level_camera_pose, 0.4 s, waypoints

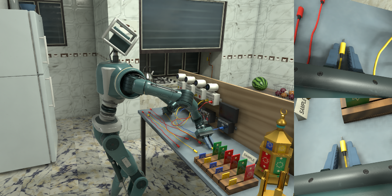R 397 647 1126, 32 62 -72, -92 1 -40, 20. L 163 647 1699, -23 61 76, 95 -1 30, 21. Base. Camera 663, 0 29 96, 100 0 0
R599662531532562428408501460020 L541662675477561576595499530021 B500500500

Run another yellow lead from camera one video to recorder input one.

R599662531532562428409501460000 L541663675477562575595499530000
